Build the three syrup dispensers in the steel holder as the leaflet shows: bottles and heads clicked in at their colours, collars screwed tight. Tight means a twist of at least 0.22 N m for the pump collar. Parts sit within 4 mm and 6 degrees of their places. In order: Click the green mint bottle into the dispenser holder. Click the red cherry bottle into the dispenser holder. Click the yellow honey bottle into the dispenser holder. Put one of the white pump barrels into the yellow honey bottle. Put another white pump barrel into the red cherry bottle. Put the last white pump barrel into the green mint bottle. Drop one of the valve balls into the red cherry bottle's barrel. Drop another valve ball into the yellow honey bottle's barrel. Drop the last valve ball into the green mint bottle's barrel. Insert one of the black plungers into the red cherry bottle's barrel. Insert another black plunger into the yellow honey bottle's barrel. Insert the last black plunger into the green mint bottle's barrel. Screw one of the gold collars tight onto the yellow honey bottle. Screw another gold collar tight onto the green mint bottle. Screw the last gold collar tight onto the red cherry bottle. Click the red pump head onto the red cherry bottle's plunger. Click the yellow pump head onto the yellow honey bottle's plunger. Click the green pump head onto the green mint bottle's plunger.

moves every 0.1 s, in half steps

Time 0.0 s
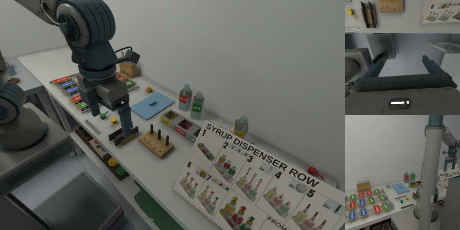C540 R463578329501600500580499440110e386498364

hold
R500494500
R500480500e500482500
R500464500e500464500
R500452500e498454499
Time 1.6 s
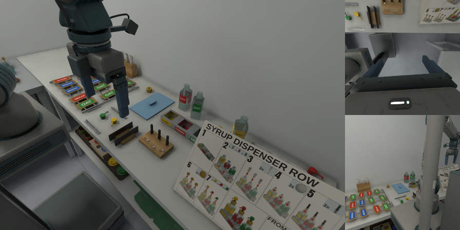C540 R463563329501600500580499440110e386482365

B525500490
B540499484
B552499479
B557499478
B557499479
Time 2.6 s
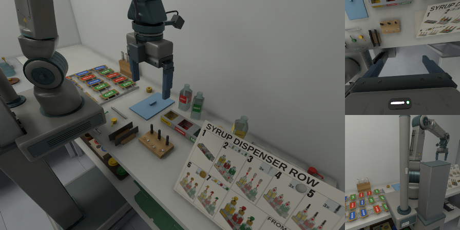C540 R487563349500600500573499432110e413482392

hold
hold
hold
hold
hold
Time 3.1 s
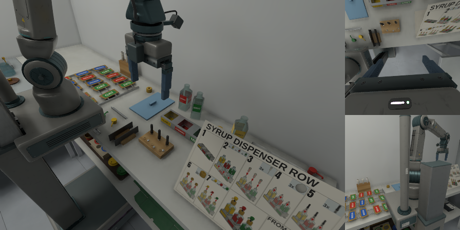C540 R486563348501600500573499432110e413482392

R509502518501506498500
R522506537504512497476
R536520559504518495500
R544534574504524495500
R547542582505528494500
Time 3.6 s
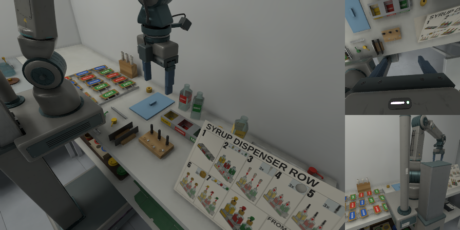C540 R493567360504600502564499423086e415482395

R549544583505528494500
R549544583506528492500
R550544581504526491500
R550544581504526491500
R549544583503528493500
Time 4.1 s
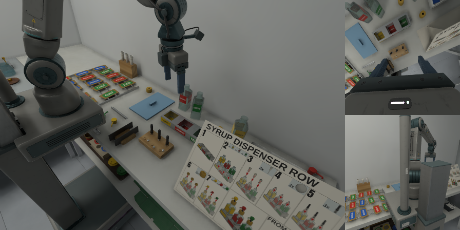C540 R506579382512599505542500409086e422485402

R549544583503528493500
R550544581503526490500
R550542581503526490500
R550542581503528490500
R551544580503528490500e533532560
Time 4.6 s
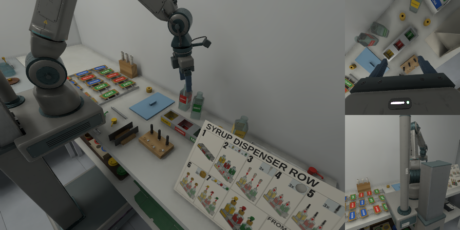C540 R519590405520598503517500401086e431491414

R549544579500528491500
R548542581500526491500
R548542581501526489500
R549544579501528489500
R548546576500526491500
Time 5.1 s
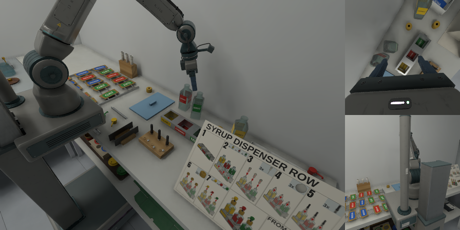C540 R533602426528596498491500400086e440503432

R542548569499524493500
R535546557499522493500
R524540538499516493500
R514534522500510496500
R505520507
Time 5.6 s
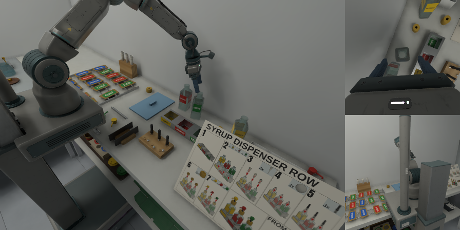C540 R541614440532594491474500403086e445516445

hold
hold
R500498500
R503504499
R511524496498500499500
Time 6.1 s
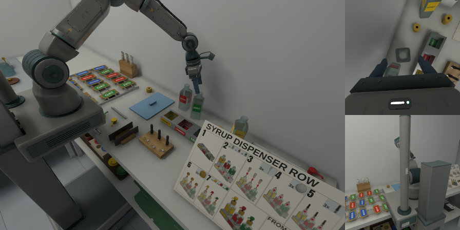C540 R541615440533594492474500404086e445517446

R519550493
R523570493
R521576492
R513570495501500498500
R505560498
